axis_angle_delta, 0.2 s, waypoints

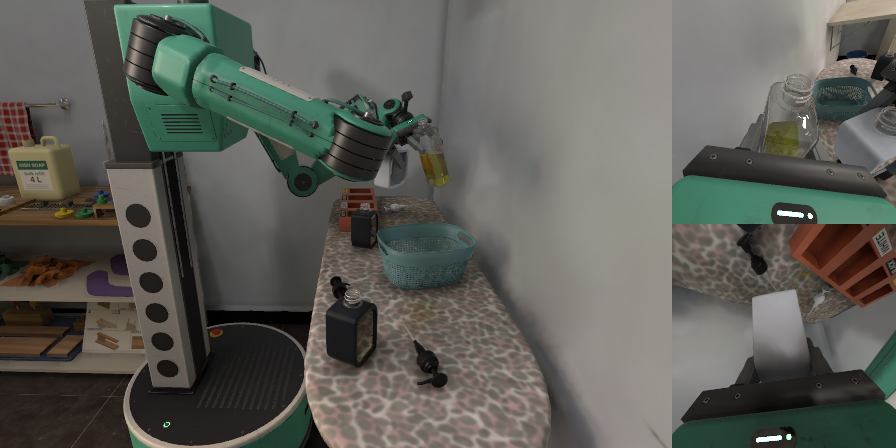R 537 119 937, 50 50 -71, -70 71 0, 56. L 652 160 978, 46 -80 -38, -87 -34 -35, 50. Base. Camera 429 -1018 1170, -5 94 -35, 100 4 -1

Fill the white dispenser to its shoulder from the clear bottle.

right position: 0.0 -0.1 0.0; rotation: -0.52 -0.55 0.65 0.1; gripper: 5.1
left position: -0.9 -0.3 1.0; rotation: 0.34 -0.94 0.00 11.7; gripper: 4.7
base: 0.0 0.0 0.0
